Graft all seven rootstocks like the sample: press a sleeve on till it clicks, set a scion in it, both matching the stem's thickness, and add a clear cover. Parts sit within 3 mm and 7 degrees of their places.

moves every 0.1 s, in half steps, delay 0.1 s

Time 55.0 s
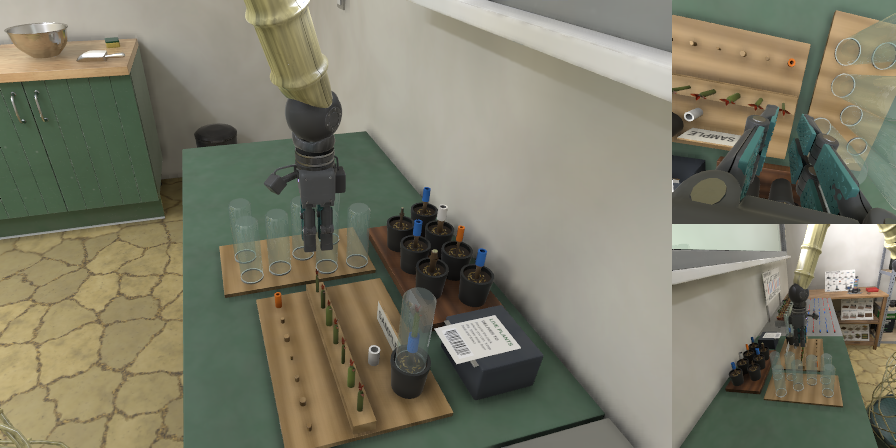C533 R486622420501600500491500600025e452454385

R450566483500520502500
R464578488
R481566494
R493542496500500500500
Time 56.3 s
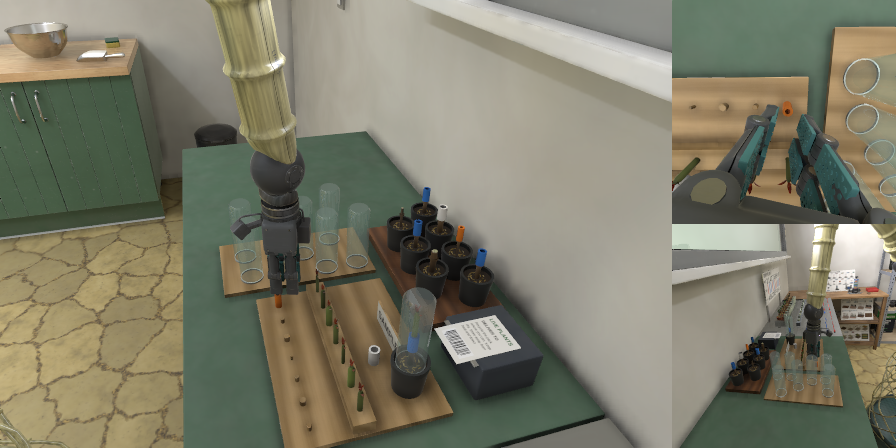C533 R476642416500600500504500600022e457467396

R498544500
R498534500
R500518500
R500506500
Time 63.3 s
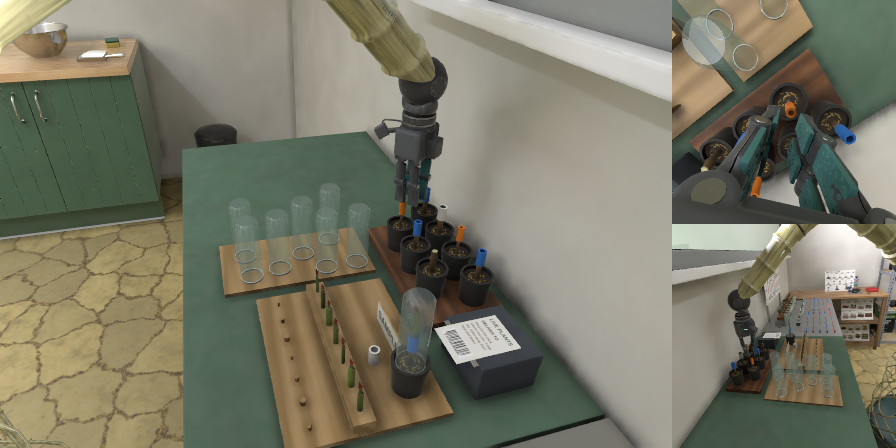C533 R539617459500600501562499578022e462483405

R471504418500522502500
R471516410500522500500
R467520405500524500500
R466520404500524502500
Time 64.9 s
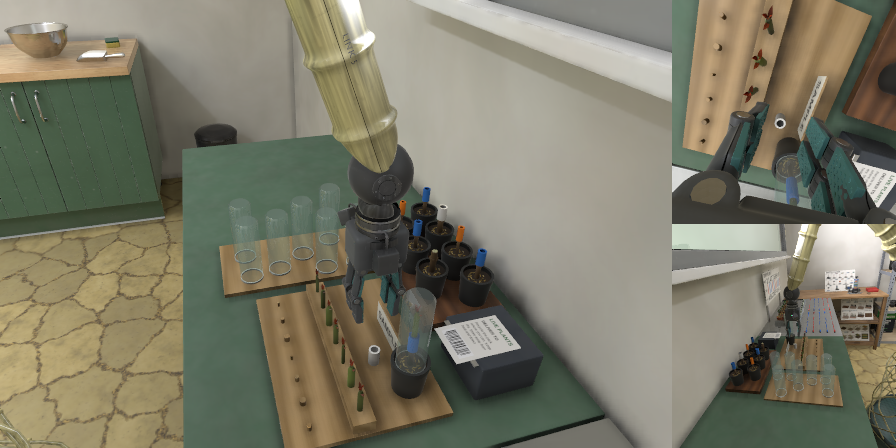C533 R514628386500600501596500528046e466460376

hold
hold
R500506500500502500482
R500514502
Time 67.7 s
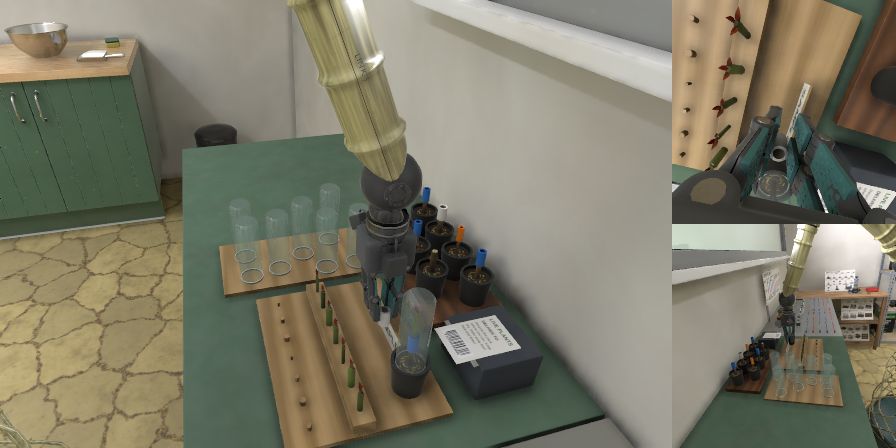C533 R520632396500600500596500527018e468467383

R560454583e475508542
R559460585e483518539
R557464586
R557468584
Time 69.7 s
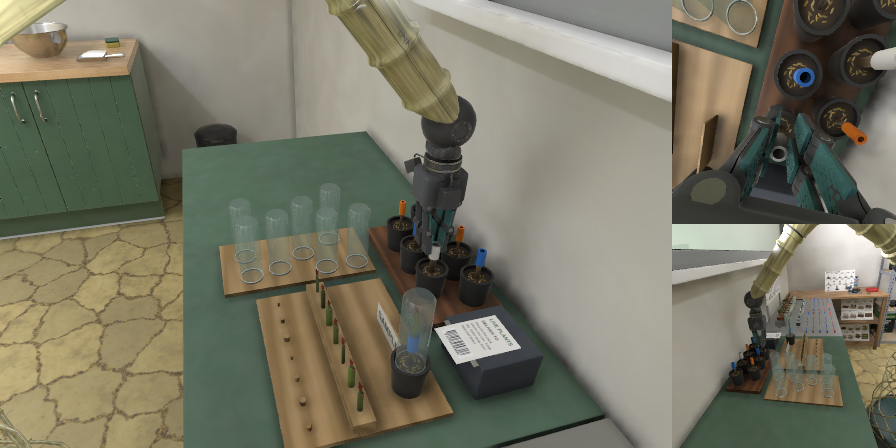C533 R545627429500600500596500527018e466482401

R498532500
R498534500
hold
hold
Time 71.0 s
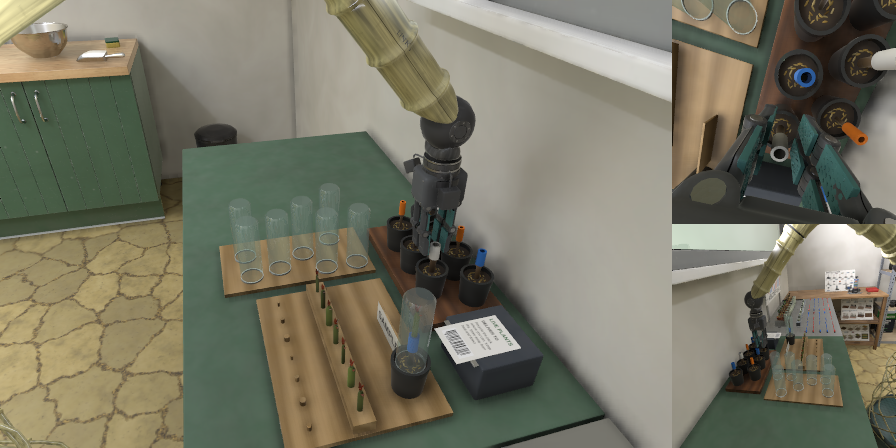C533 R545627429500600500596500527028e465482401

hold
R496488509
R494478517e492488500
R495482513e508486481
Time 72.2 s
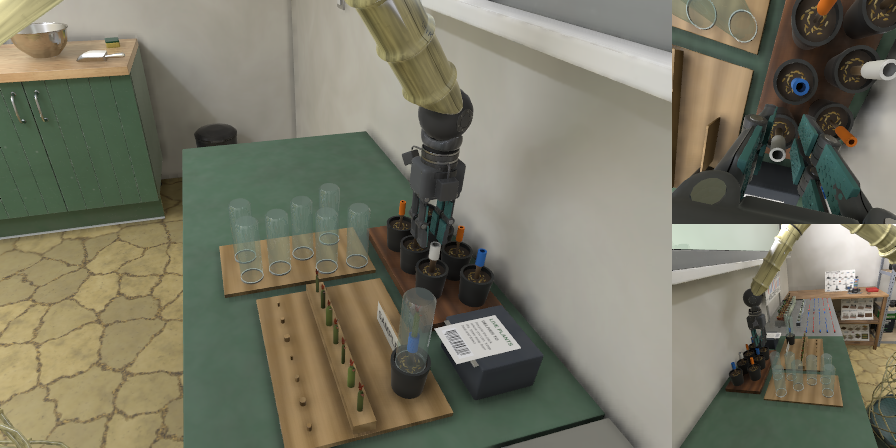C533 R544624431500600500596500527028e477478383

Re536508446
Re534510446
Re534514446
Re534518446
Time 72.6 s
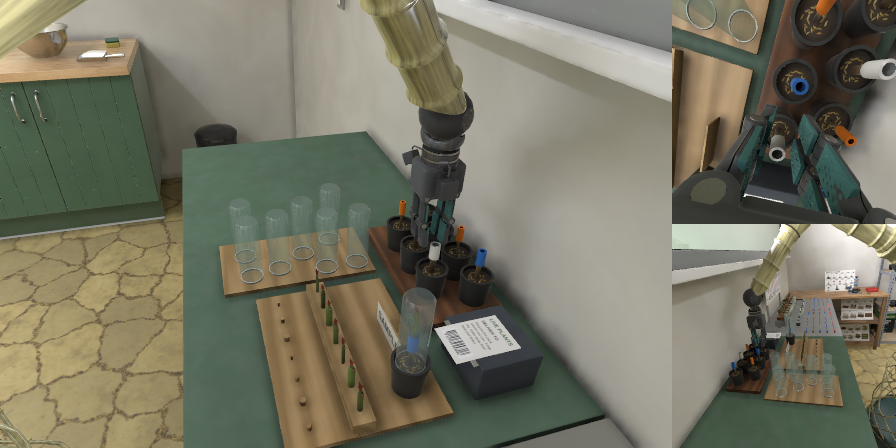C533 R544624431500600500596500527028e486480368

Re534520446
Re535524444
R498500500e535528444
Re535532444
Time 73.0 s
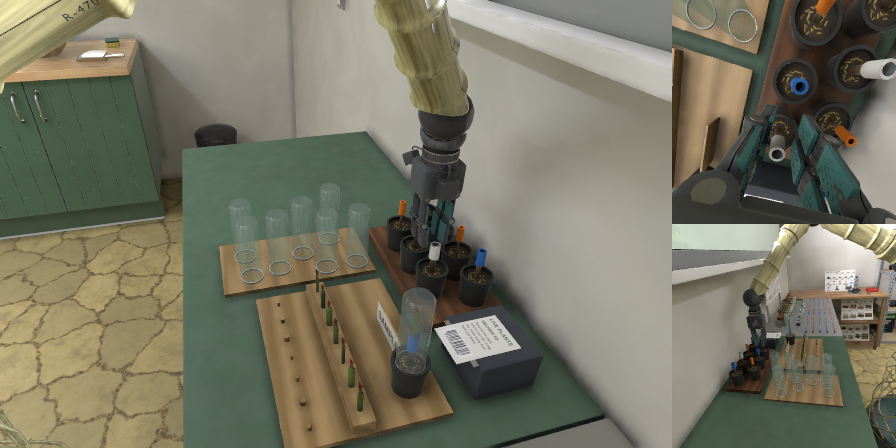C533 R544624431500600500596500527028e494485357

Re535536444
R498498502e529534449
R487480512500498500500e513512470
R472462525498494500500e494486499
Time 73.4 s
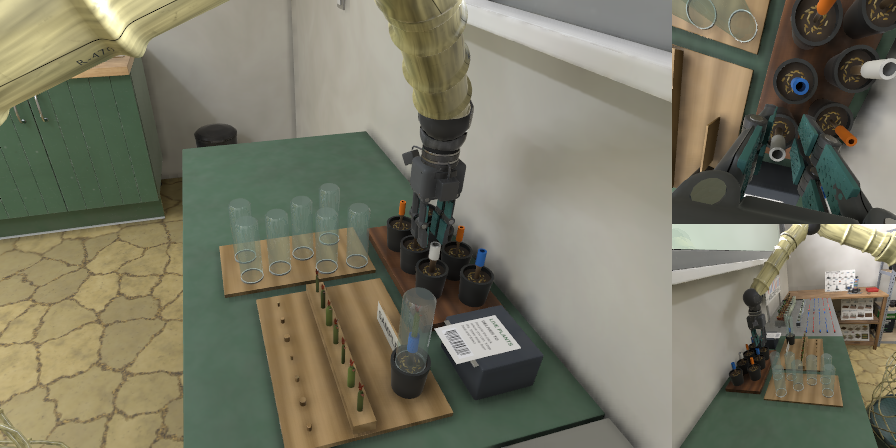C533 R543623432500600500596500528028e499491347

R462464523494484499500e484474515
R459484510489472495500e486480519
R460500495487466495500
R460508487487466495500
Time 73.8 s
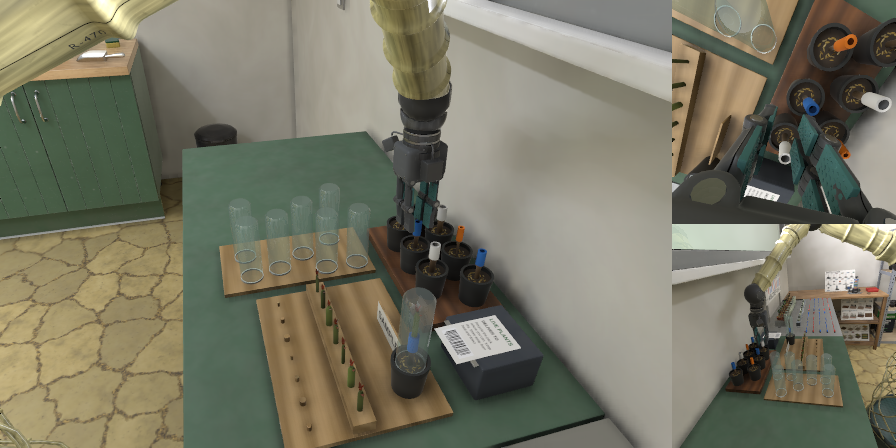C533 R536618435503600495591499542028e497487350

R456508484489464494500
R450508485490464492500
R450508485488466491500e480474518
R452508485488466491500e479476520
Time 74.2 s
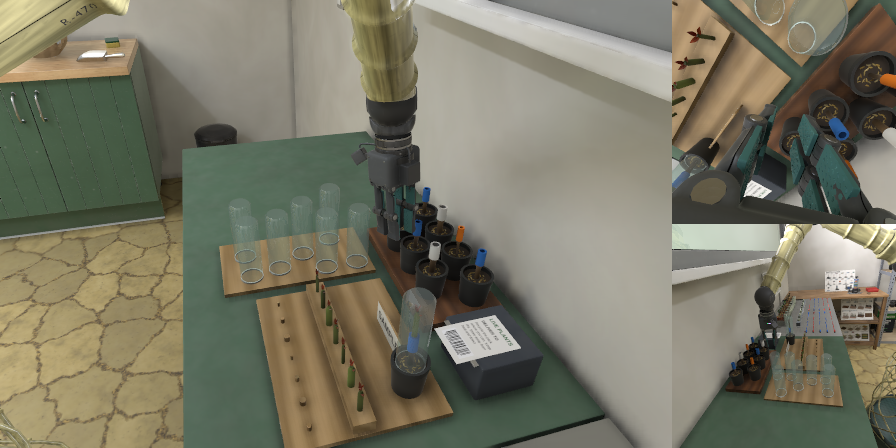C533 R526620431511599488576499565028e493482353

R454510484490466490500e477474522
R454510484492464490500
R452508485492464490500
R452508487492466488500
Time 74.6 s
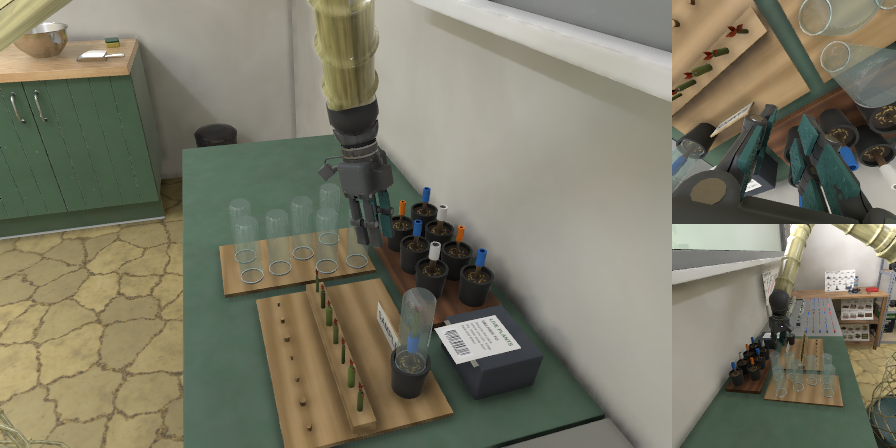C533 R516622428522597486556499583028e488476358

R452510485492466488500e466472536
R454510486492466488500e466474534
R454510484494466489500e463474537
R452510485497464487500e461474539
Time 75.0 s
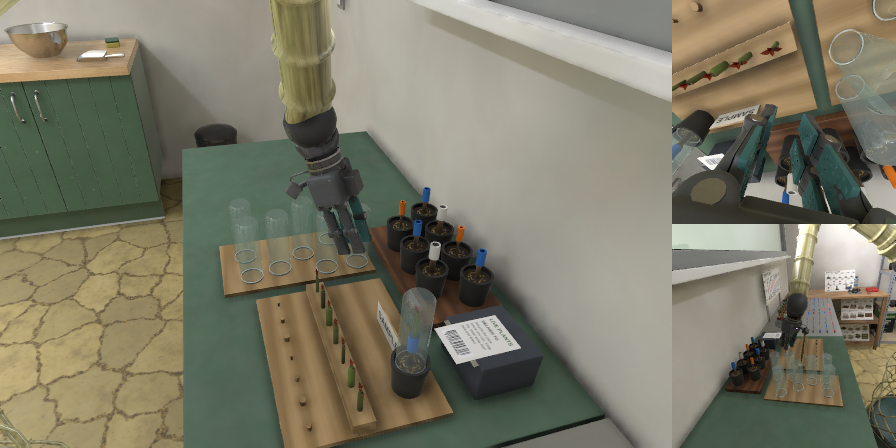C533 R506625425534593488533500594028e480469366

R454508488497466487500e476484524
R457508489497470487500e489494514
R470506489498476491500e492496510
R481504494499484496500
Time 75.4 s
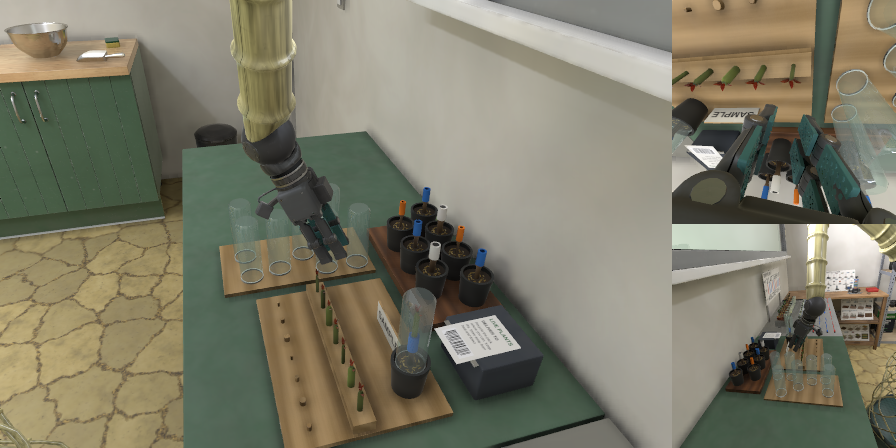C533 R496627421545589497507500600028e474466372

R488502499500492498500
hold
R500500500
hold
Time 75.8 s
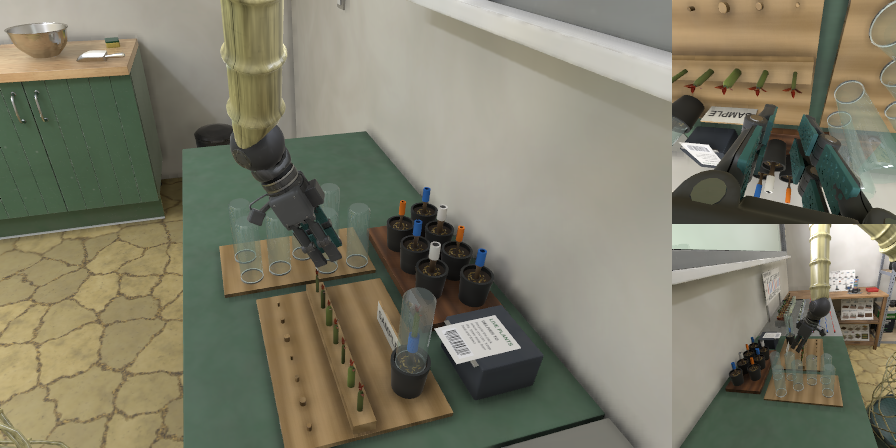C533 R495627421546589499503500600028e474466373

hold
hold
R498512498
R498528498
R500538498
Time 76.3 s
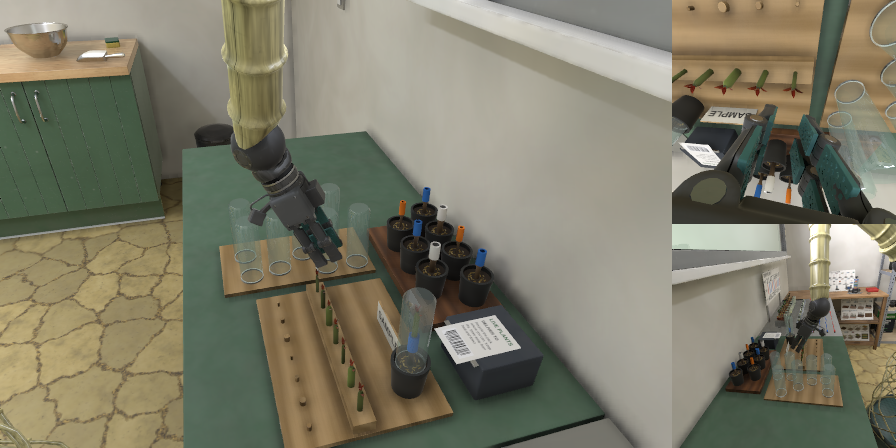C533 R495628421546589499503500600028e474466373

R500542500
R500544500
R498542500
R498532500
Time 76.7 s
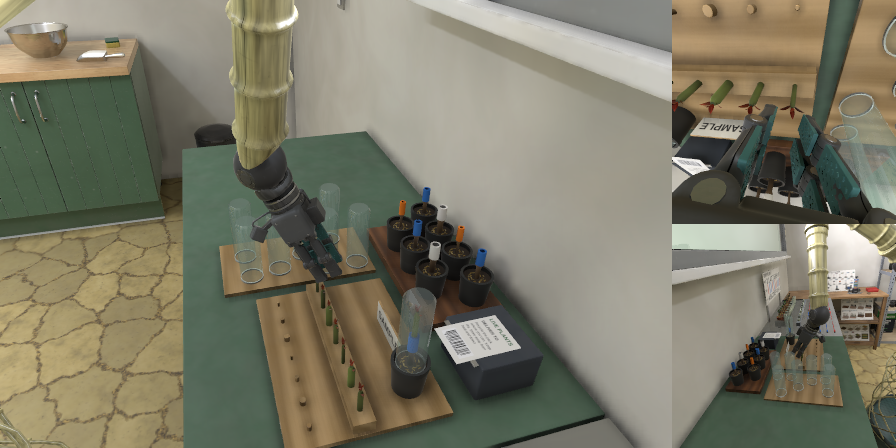C533 R495637421546589498504500600028e477474377

R500520500
hold
hold
R498498500500500500490
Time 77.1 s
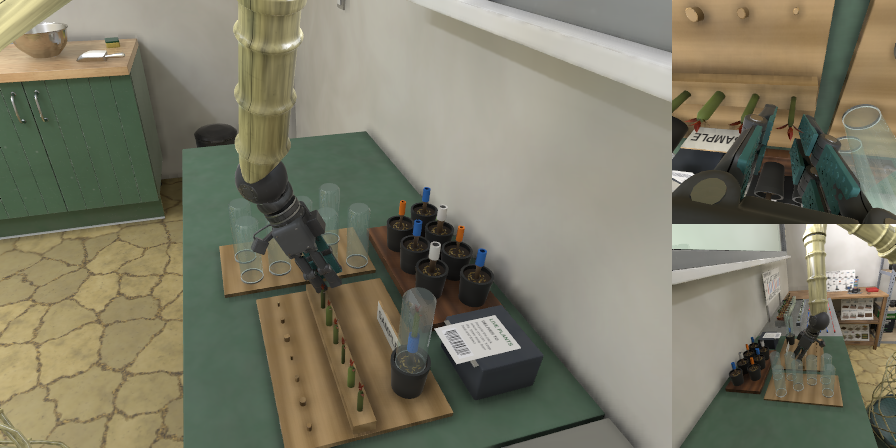C533 R495642421546589498503500600028e479478379

hold
R500500500
hold
hold
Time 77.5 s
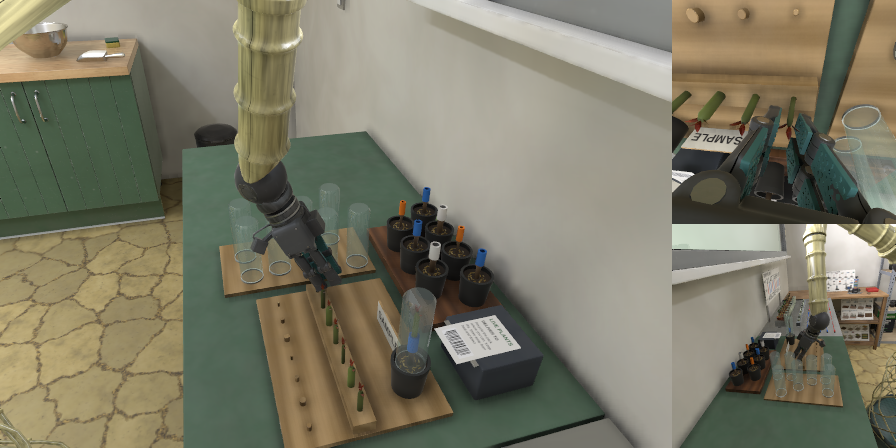C533 R495642421546589499503500600019e479478379

hold
R500486500
R500468500
R500444500
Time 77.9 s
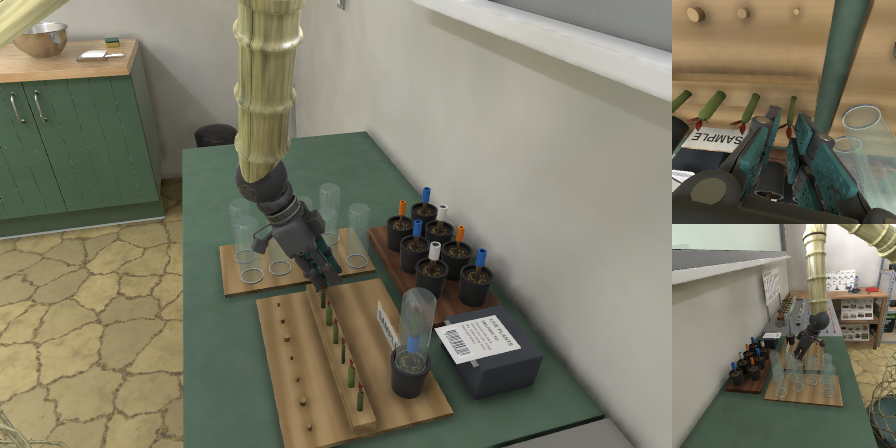C533 R495640421546589499504500600019e478475378

R502424500
R515410505
R533406509
R554414514
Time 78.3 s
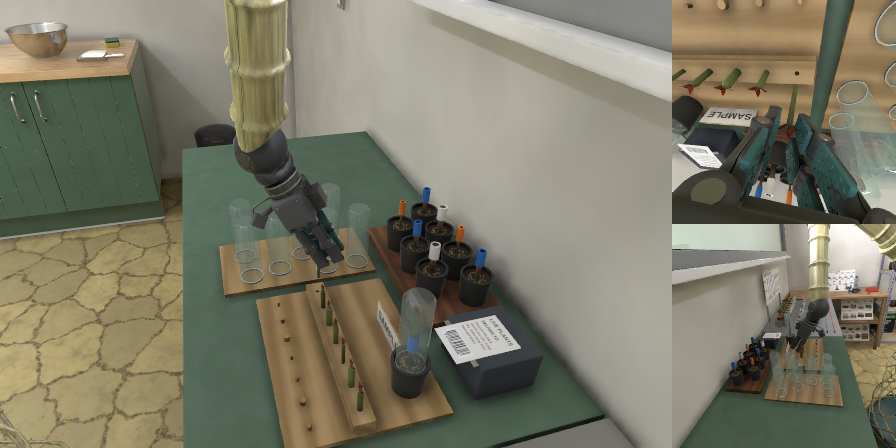C533 R498623422546589499503500600019e471461369

R574430518e495472456
R587450523e512494462
R595466523e522510472
R599480524e529522482
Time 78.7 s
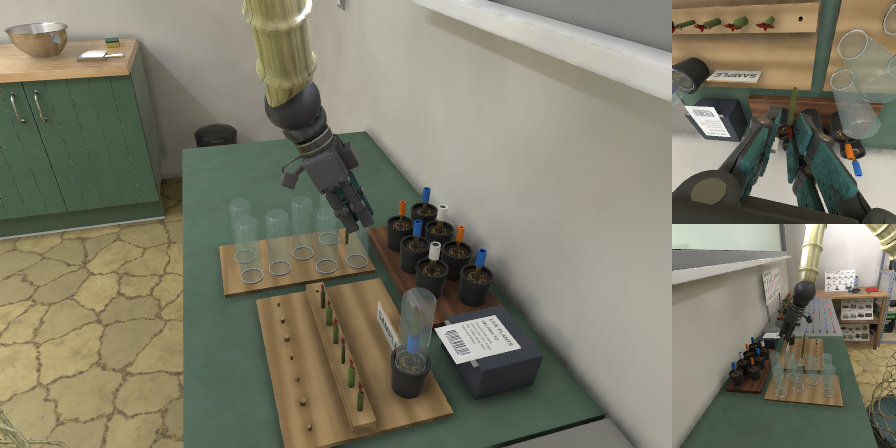C533 R512610425546589499503500600019e472457362

R601486526e534532487
R601492526e537538490
R601494526500500498500e536542494
R603496526e536546495
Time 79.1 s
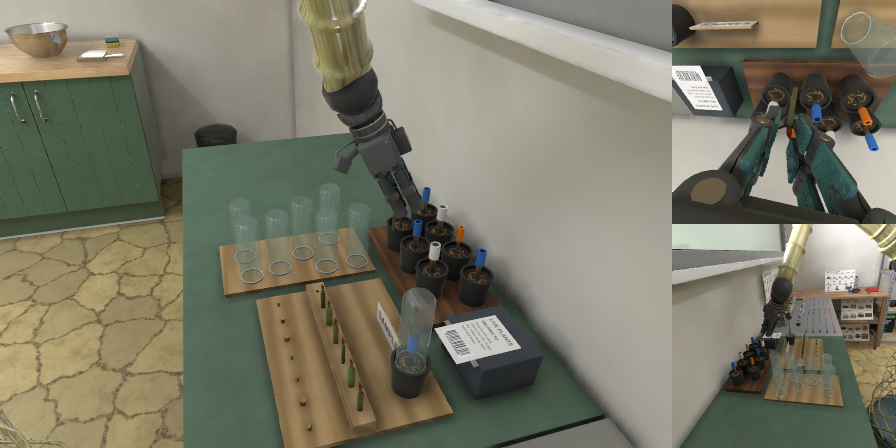C533 R536607431545589498504500600019e481466358

R601496526e535550499
R595496525e534548501
R585498523e530546504
R564502516e521538507
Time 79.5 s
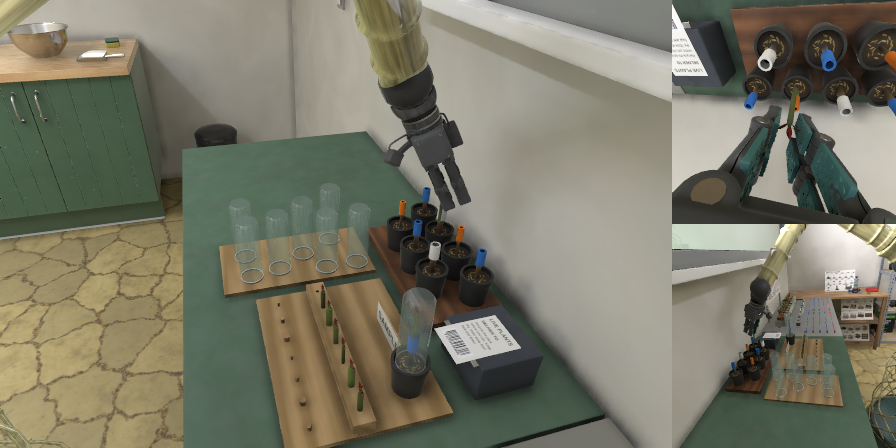C533 R558606437545589498504500600019e489477357

R539504510e513526507
R515500505
hold
hold
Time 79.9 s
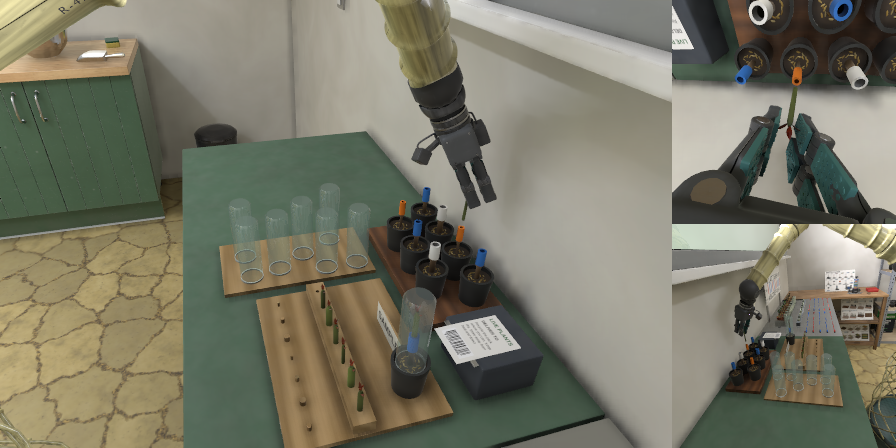C533 R566607439546589498504500600019e491480358

hold
hold
hold
hold
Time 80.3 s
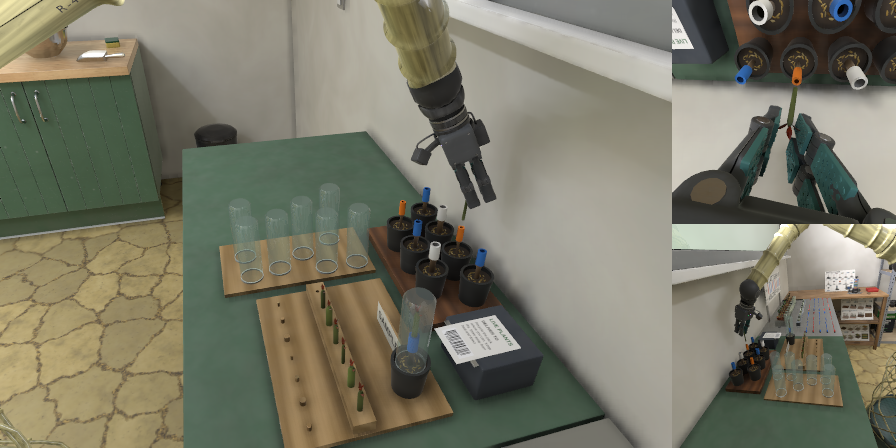C533 R566607439546589498504500600019e490480358

R500508502
R500516502
R500520500
R500518500
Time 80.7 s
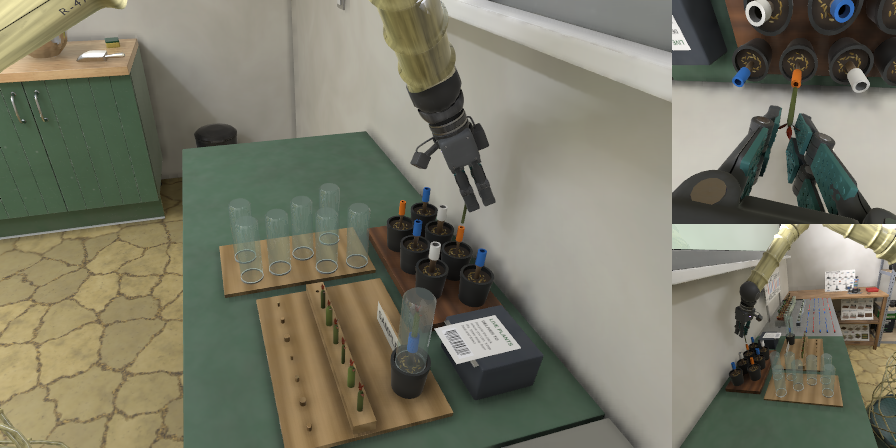C533 R566609439546589498504500600019e491481359

R498518500
R498518502
R498516502
R500514500e506510501
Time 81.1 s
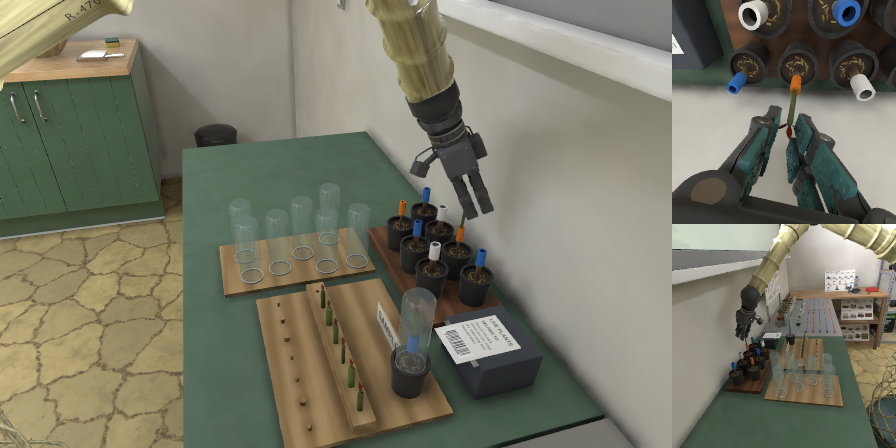C533 R566614439546589498504500600019e491484362

R500508500
hold
hold
R498500500500500500511
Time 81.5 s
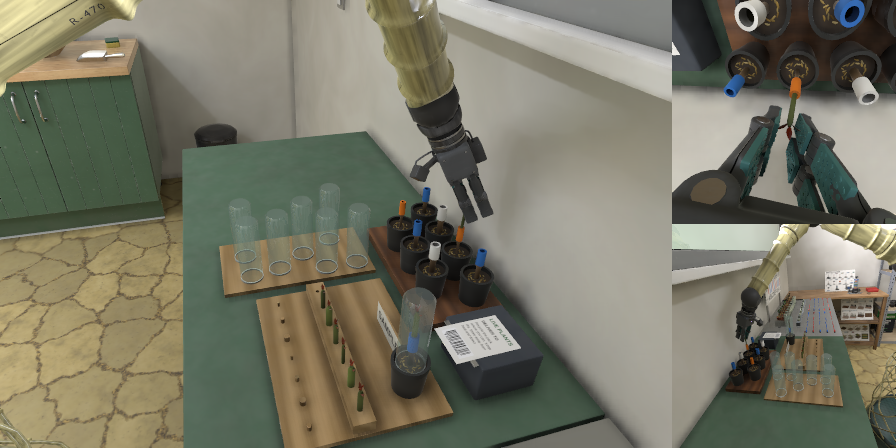C533 R566615439546589499504500600019e492484361

hold
R500498500
hold
hold
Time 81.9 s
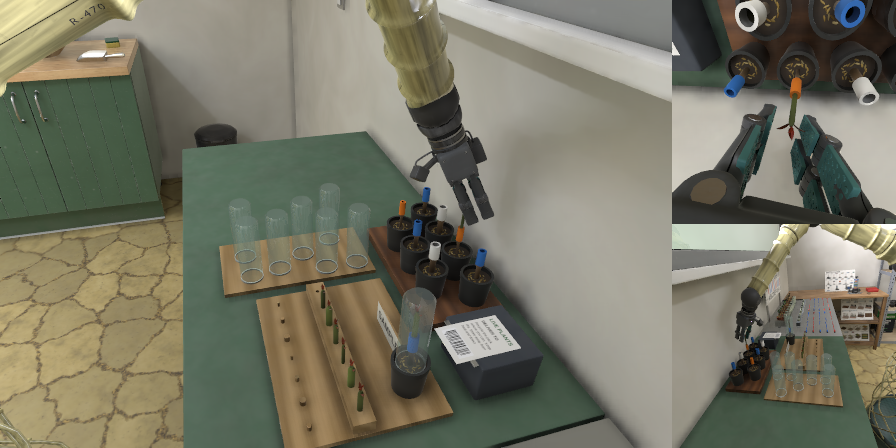C533 R566615439546589499504500600030e492484361

hold
hold
hold
R492486500
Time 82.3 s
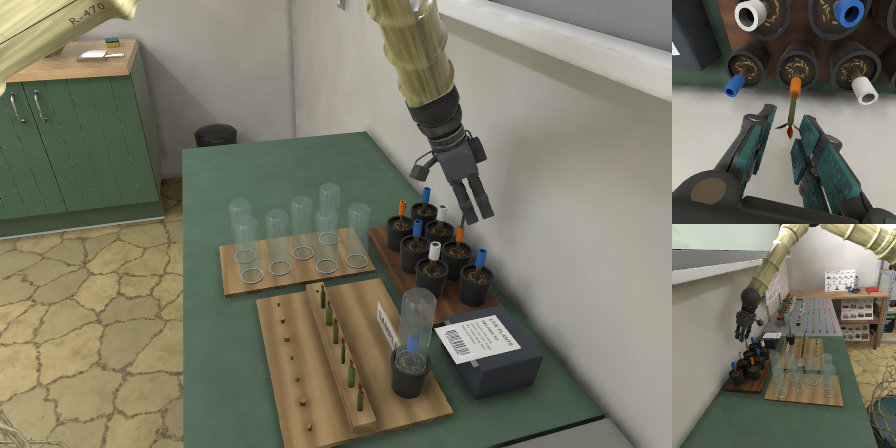C533 R566615439546589499504500600030e492484361

R482468500
R465442501e480456481
R447424499500500500497e473442474
R427430488e465432472
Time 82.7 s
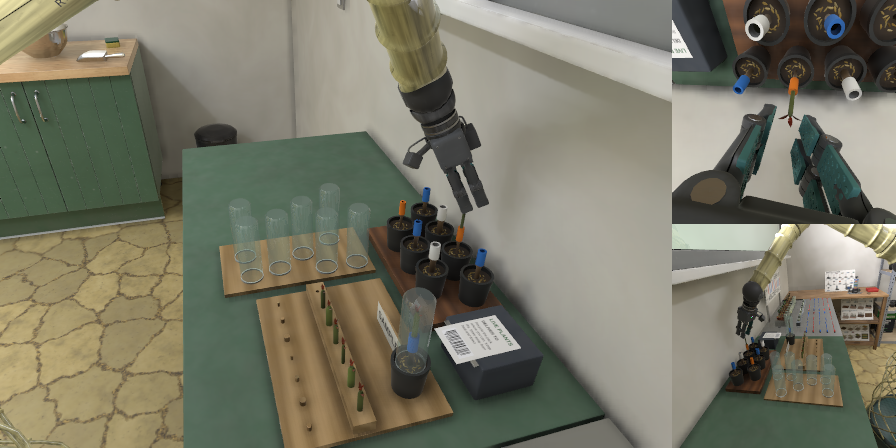C533 R559604439546589499503500600026e488475358

R411454477e462432475
R405494465e466448488
R407526459e471462502
R411548458e475476513
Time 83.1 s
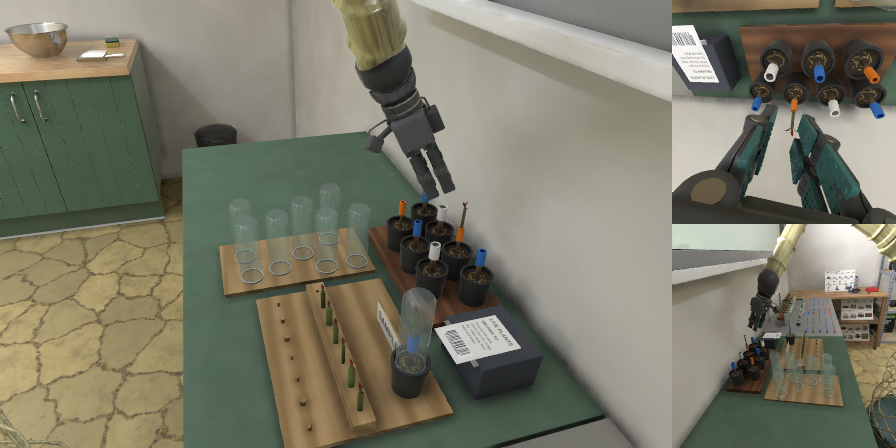C533 R539601432547588499503499600027e480463355

R413554457e477484520
R412556454e481490522
R412554454e485494523
R411554456e491500525
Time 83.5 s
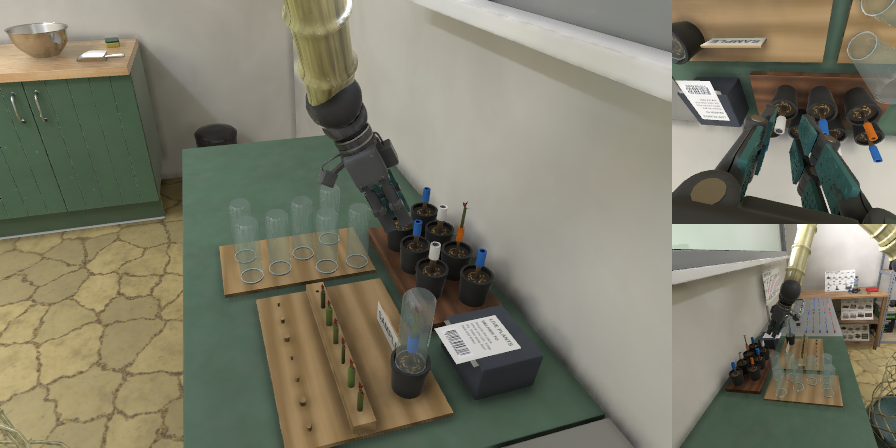C533 R520613422547588499503499600027e475460360

R413554457e499508522
R417552457e504514517
R425550461e512522513
R443536471
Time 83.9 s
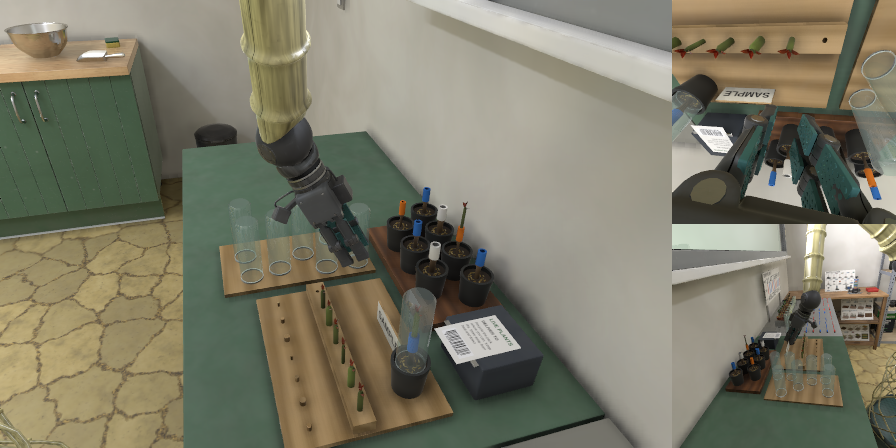C533 R502624413547588499503500600027e476463363

R463522482
R483510492
hold
R500500500
